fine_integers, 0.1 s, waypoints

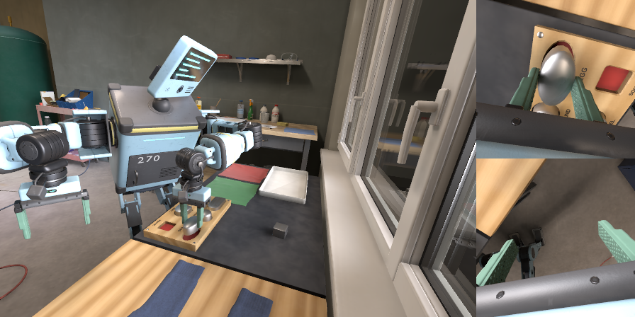R 429 -367 123, 0 0 -100, 0 -100 0, 110. L 504 -32 66, 1 2 -100, -82 -58 -2, 44. Base. Camera 1093 -316 488, -76 58 -30, 59 80 7
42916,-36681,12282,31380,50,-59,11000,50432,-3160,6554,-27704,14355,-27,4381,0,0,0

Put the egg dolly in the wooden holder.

42836,-36623,12334,31414,-5,4,11000,50465,-3134,6775,-27707,14330,-69,3383,-10,-46,4
